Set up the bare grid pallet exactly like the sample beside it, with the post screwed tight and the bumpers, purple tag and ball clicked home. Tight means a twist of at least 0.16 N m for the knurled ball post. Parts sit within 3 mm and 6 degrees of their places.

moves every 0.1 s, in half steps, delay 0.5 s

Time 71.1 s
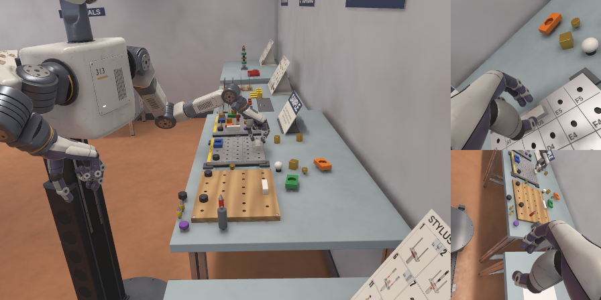C523 R422584405500600500554500584040t515520624i524574626m506574625r490540566l478539559e332526391 L528631589500600500400500506027t515474624i523432625m506432625r490459563l478460556e430611615

L497494383l500501501
L496496381
L496498381500498502500
L496500381l501501501
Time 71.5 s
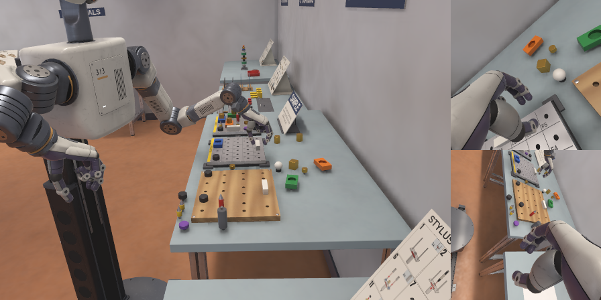C523 R422584405500600500554500584040t515520624i524574626m506574625r490540566l478539559e332526391 L528628565500600500400500505033t515477624i523429625m506429625r490460566l479460558e439615604

L496502381
L496506381
L496510389e526496432
L497514405e532486464
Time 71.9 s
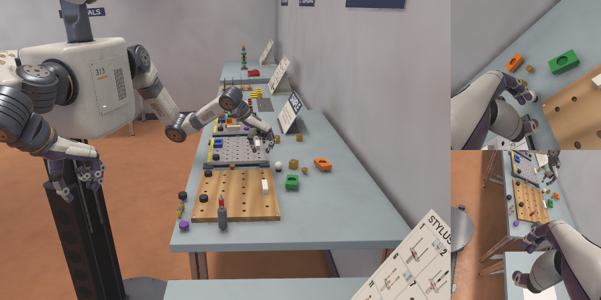C523 R422584405500600500554500584040t515520624i524574626m506574625r490540566l478539559e332526391 L528627541500600500400500504033t515477624i523429625m506429625r490460566l478461559e447618588

L498520431e535482490
L499526464e520488507
L500526488e503498508
Le497502505
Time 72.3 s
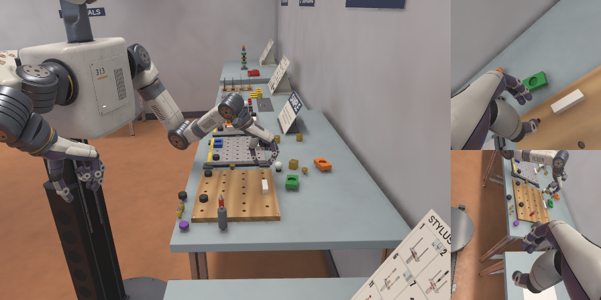C523 R422584405500600500554500584040t515520624i524574626m506574625r490540566l478539559e332526391 L527628517499600500400499504033t515477624i523429625m506429625r490460566l479461560e453618572

hold
hold
hold
L500526502500498498500
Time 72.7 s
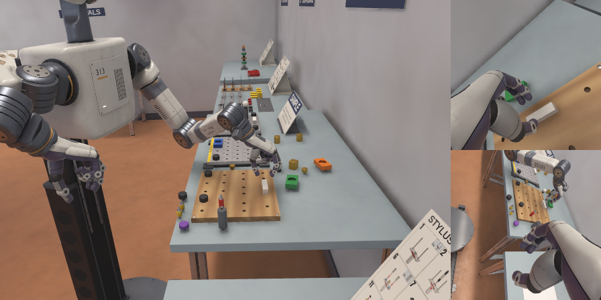C523 R422584405500600500554500584040t515520624i524574626m506574625r490540566l478539559e332526391 L527632507500600500400500504033t515477624i523429625m506429625r490460566l479461560e458616571

L500548502t500496500i500504500m500504500
L500556502i500502500m500502500r500500499
L500542502i500503500m500503500
L500524500t500495499i500503499m500503499l500499499
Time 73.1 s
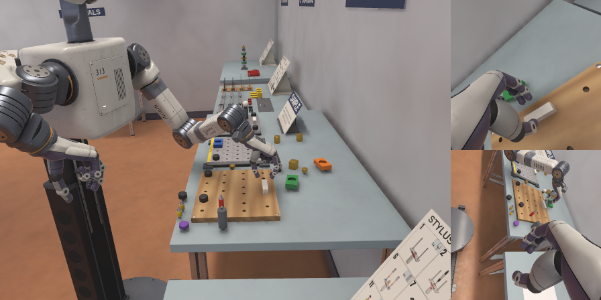C523 R422584405500600501554500584040t515520624i524574626m506574625r490540566l478539559e332526391 L527633507500600500400500504033t515477624i523429625m506429625r490460566l479461560e458616571

L500510500t500501500i501500500m500501500l500499500
Lt501494499i500503500m500503499r500500499l500500499
Lt500498501m500504501r500500501l500500501
Li500504501r500500501
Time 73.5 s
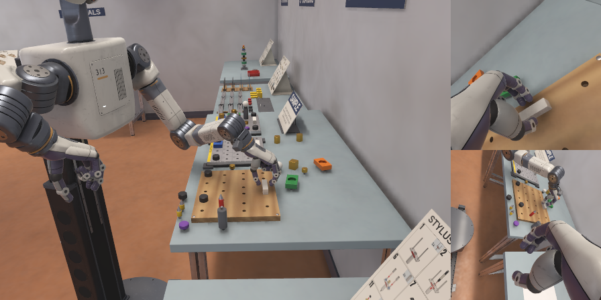C523 R422584405500600500554500584040t515520624i524574626m506574625r490540566l478539559e332526391 L527642507500600500400500503026t515473624i523432625m506432625r490460566l479461560e454618572

Lt500498501i500504501m500504501
Lt500496500i500505500m500506500
Lt500497500i500507500m500501500
Lt500494498i500504498m500503498l500500499
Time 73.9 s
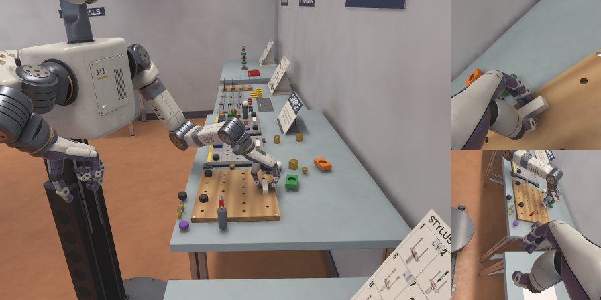C523 R422584405500600500554500584040t515520624i524574626m506574625r490540566l478539559e332526391 L527643507500600500400500503019t515469624i524435625m506436625r490460565l479461559e454618572

Lt501486496i499506498m499506497r500500497l500500498
Lt502479493i498509496m499509496l501500497
Lt502479492i498510496m499510495r500500497
Lt502479492i498511496r500500497l501500497
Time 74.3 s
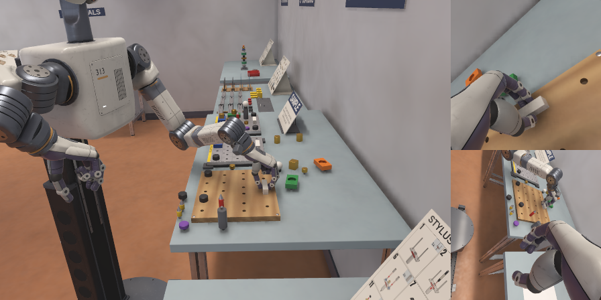C523 R422584405500600500554500584040t515520624i524574626m506574625r490540566l478539559e332526391 L527643507500600500400500503015t515469625i524439626m507439626r490460566l479461560e454618572

Lr500500497
Lm500510496r500500497l500500498
Lr500500497l500500498
hold
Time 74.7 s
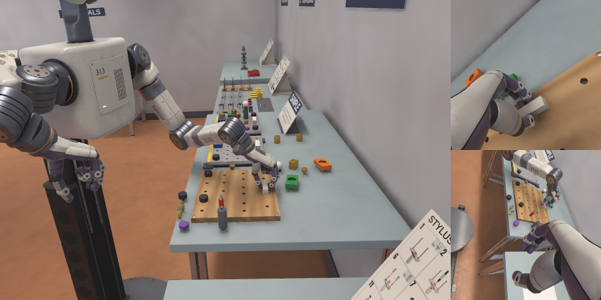C523 R422584405500600500554500584040t515520624i524574626m506574625r490540566l478539559e332526391 L527643507500600500400500503013t515467624i524440626m506439625r490460563l479461557e454618572

L500488500t502480493r500499497l500499498
L500470500
L498456509500506500500
L490454524500518500500r499499499l500499499
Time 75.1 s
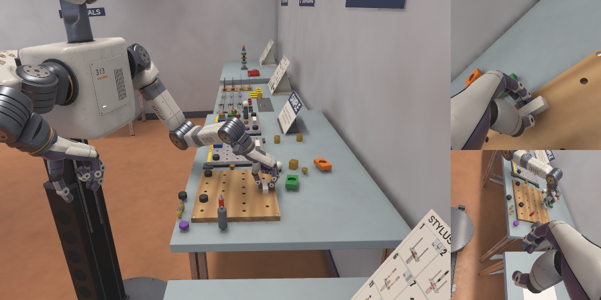C523 R422584405500600500554500584040t515520624i524574626m506574625r490540566l478539559e332526391 L527643507500600500400500503013t515467624i524440625m506439625r490460560l479460554e454618572

L483462542500528500500
L479474551500536500500e498488580
L478482555500538500500r500498499l500499499e496484588
L478486555500538500500
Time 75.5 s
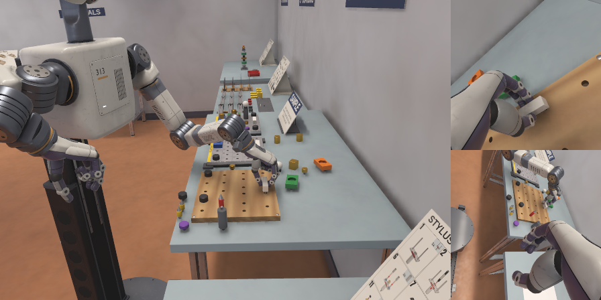C523 R422584405500600501554500584040t515520624i524574626m506574625r490540566l478539559e332526391 L527638508500600500400500504013t515467624i524440625m506439625r491459557l479460552e455617572

L478490555500538502500
L478492555500540502500
L480494555500538500500
L478494555500538500500
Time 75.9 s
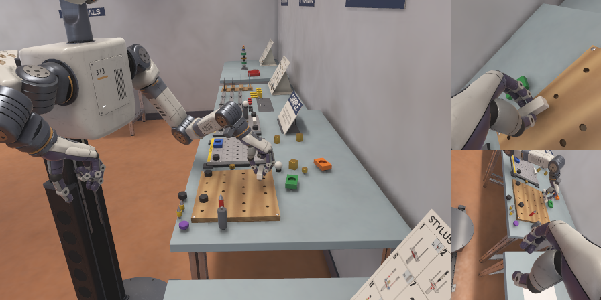C523 R422584405500600501554499584040t515520624i524574626m506574625r490540566l478539559e332527391 L523632517501600500404501527013t515467624i524440625m506440625r490458556l478458551e454615587

L478494555500538500500
L478496555500538502500
L478496555498540502500
L480498555498538502500
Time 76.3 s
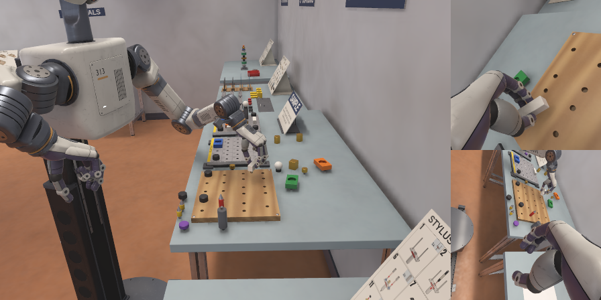C523 R422584405500600501554499584040t515520624i524574626m506574625r490540566l478539559e332527391 L518630528501600500415500552013t515467624i524440625m506440625r490457556l478458551e451610604

L480498555500538500500
L478500555500538500500
L477500553500538500500
L478502555500538502500
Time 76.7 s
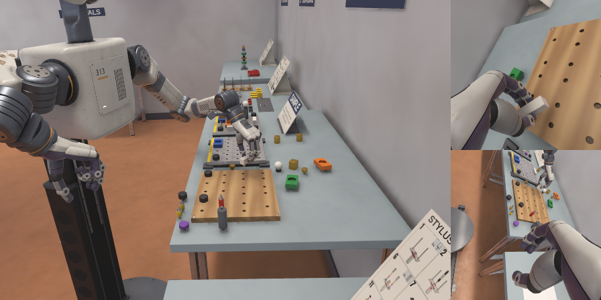C523 R422584405500600501554499584040t515520624i524574626m506574625r490540566l478539559e332527391 L513629539500600500432500573013t515467624i524440625m506440625r490457556l478458551e447601620

L478502555500538502500
L478504555500540502500
L479506553500540500500
L480508555500540500500
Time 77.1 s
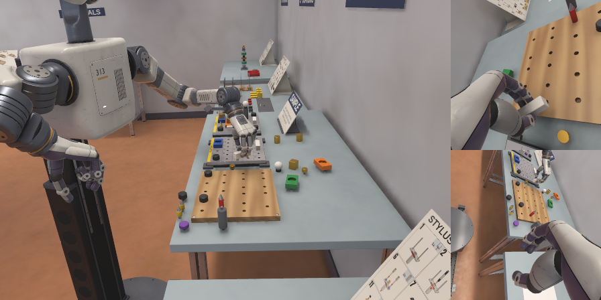C523 R422584405500600501554499584040t515520624i524574626m506574625r490540566l478539559e332527391 L509629550501600500454500589013t515467624i524440625m506440625r490457556l478458551e444589632

L481512550498536500500
L482518544498530502500
L487526531500522502500
L495530515
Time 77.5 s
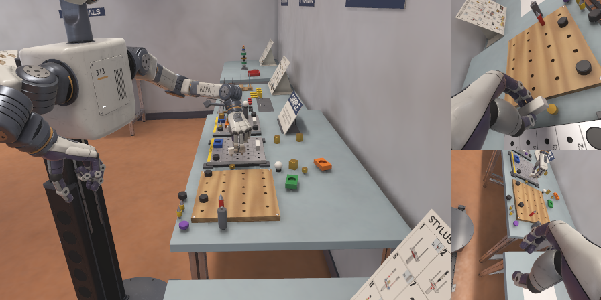C523 R422584405500600501554499584040t515520624i524574626m506574625r490540566l478539559e332527391 L504630561500600500480500598013t515467624i524440625m506440625r490457556l478458551e441580639

L499526504
L500514500
hold
hold
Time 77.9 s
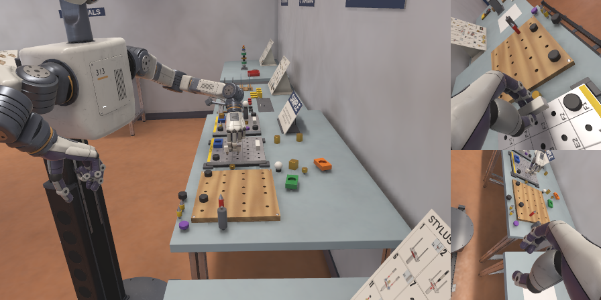C523 R422584405500600501554500584040t515520624i524574626m506574625r490540566l478539559e332527391 L500634570499600499502501600013t515467624i524440625m506440625r490457556l478458551e438577641

hold
L500500500
L498504500500502498500
L498508498
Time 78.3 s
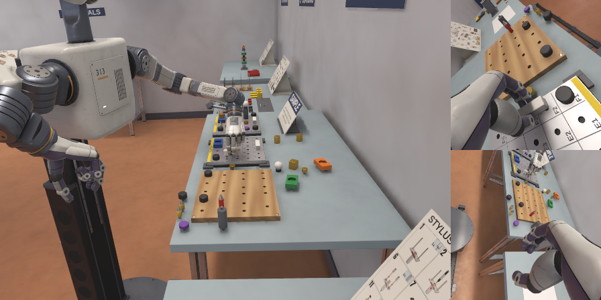C523 R422584405500600500554500584040t515520624i524574626m506574625r490540566l478539559e332527391 L500637571499600500503500600013t515467624i524440625m506440625r490457556l478458551e438579640

L498510498
L500512500
L500512500
L500512500
L500512500
L500510500
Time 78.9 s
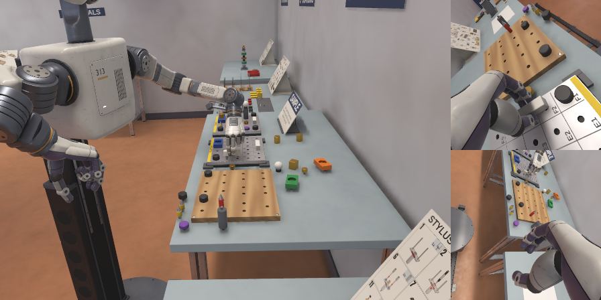C523 R422584405500600500554500584040t515520624i524574626m506574625r490540566l478539559e332527391 L500638571500600499504501600013t515467624i524440625m506440625r490457556l478458551e438579640

hold
hold
L500500500t502483495i498509497m499508497
Lt501494498i499503499m500503499
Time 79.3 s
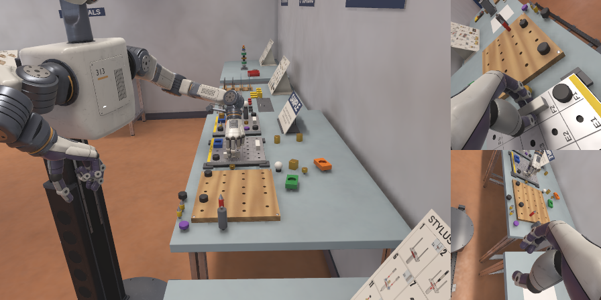C523 R422584405500600500554500584040t515520624i524574626m506574625r490540566l478539559e332527391 L500641571500600499504501600013t515467624i524440625m506440625r490457556l478458551e438581639

Lt500501500i500499500m500499500
Lt500503500i500497500m500497500
Lt500504500i500495500m500495500
Lt500505500i500494500m500494500r500501502l500501501
Lt500503500i500496500m500496500r500502506l501503503
Lr500501504l501502506
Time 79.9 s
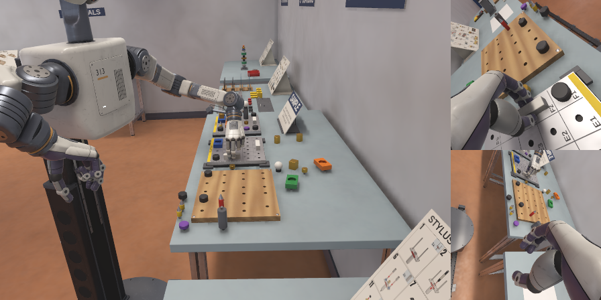C523 R422584405500600500554500584040t515520624i524574626m506574625r490540566l478539559e332527391 L500641571500600499504501600014t515468624i524439626m506439626r490457556l478458551e438581639

L500494500r500503504l500501504
L500476500r500502504l500500502
L495456495l500500502
L481444475
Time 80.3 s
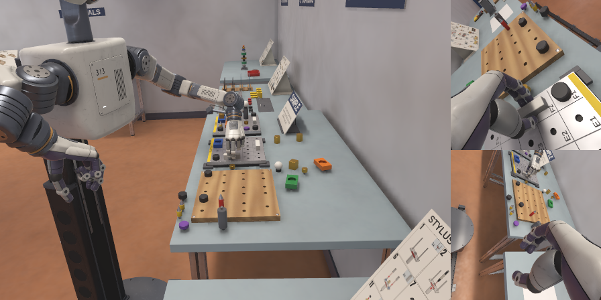C523 R422584405500600500554500584040t515520624i524574626m506574625r490540566l478539559e332527391 L500642571500600499504501600025t515473624i524433626m506433626r490458557l478459551e438581639

L465444452502500502500t500507500i500493500m500493500r500500502
L447456431t500509500i500491500m500491500r500499502l501500502
L436472416
L430488409
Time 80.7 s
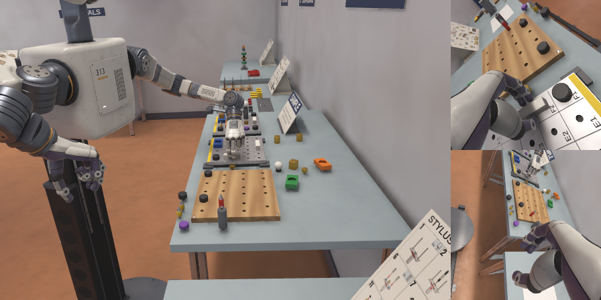C523 R422584405500600500554500584040t515520624i524574626m506574625r490540566l478539559e332527391 L500638571500600499504501600027t515474624i524432626m506432626r490461563l478460556e438578640

L432498409498498500500
L440510419
L452520436
L471528463500500500500
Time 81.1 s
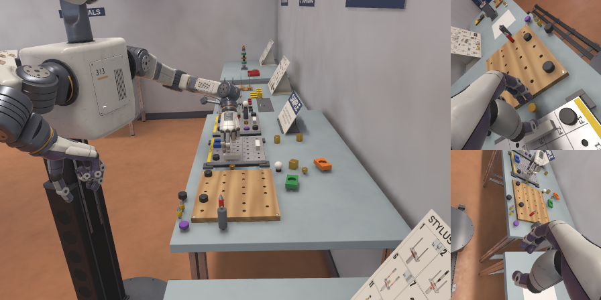C523 R422584405500600500554500584040t515520624i524574626m506574625r490540566l478539559e332527391 L492629560500600501504499600041t515481624i524425626m506425626r490460566l479460559e439577641

L489528486
L497520496
L500508500
hold
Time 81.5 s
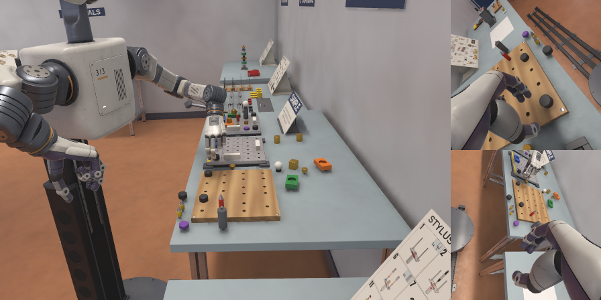C523 R422584405500600500554500584040t515520624i524574626m506574625r490540566l478539559e332527391 L479629542500600501503499600044t515483624i524424626m506423626r490460566l479460559e441587635

hold
L500504500
L502526500
L502548502t500499500i500501500m500501500e482520491
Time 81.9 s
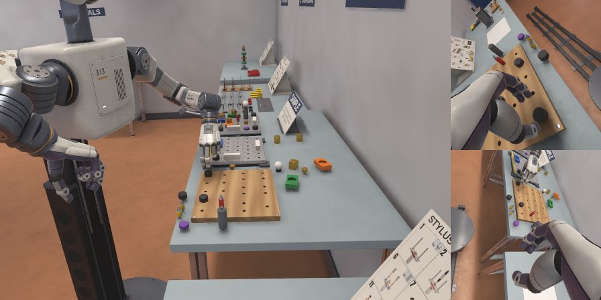C523 R422584405500600500554500584040t515520624i524574626m506574625r490540566l478539559e332527391 L477633539500600501503499600044t515483624i524423626m506423626r490460566l479460559e440589633

L502552502t501491499i500505499m500504499r500500499
L500544502t500496500i500504500m500504500r499500500
L500524500t501489498i500506499m500506498r500500499l500500499
L500510500t500501500i500499500m500500501r500500501l500501500
